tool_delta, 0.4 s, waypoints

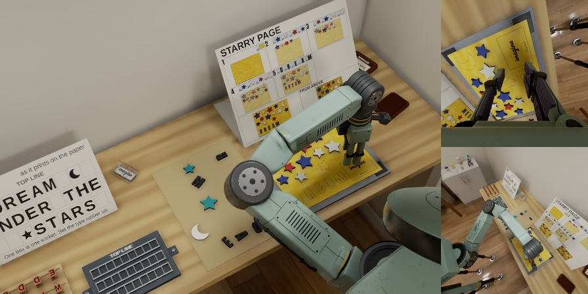R 288 1217 876, 0 100 0, 13 0 -99, 38. Base. Camera 2147, -4 80 60, 100 5 0

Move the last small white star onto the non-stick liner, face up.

R499500500 B458463549
